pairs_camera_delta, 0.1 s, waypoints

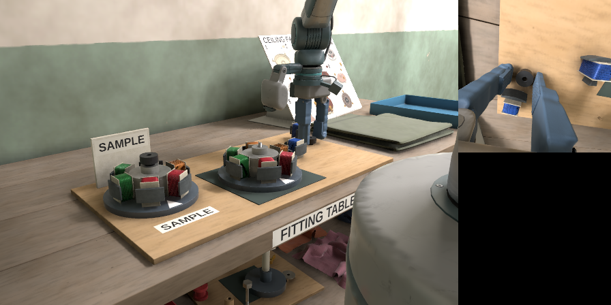R 188 -35 965, 1 96 30, -82 18 -55, 40. Camera 292, -1 -95 -31

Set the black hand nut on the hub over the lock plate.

position x=+1 y=+3 z=+1 rotation rx=+0.2 ry=-0.5 rz=-0.3
